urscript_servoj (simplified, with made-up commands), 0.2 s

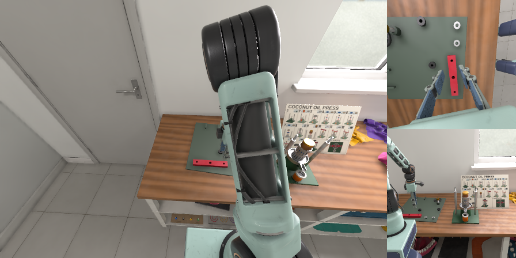R joints -29 32 -33 118 27 37 59, 451 9 123, 0 -1 -100, -99 -16 0, 46. Torso joints 399. Base. Camera 1 139 738, 70 4 -71, 6 -100 0
servoj([-0.5116, 0.5613, -0.5746, 2.0657, 0.4767, 0.6464, 1.0337])
rq_move(171)
set_torso([0.399])
set_base([0.000, 0.000, 0.0000])

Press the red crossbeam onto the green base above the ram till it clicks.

servoj([-0.5721, 0.6389, -0.5411, 2.0613, 0.5735, 0.5939, 1.1846])
set_base([0.000, 0.000, -0.0001])
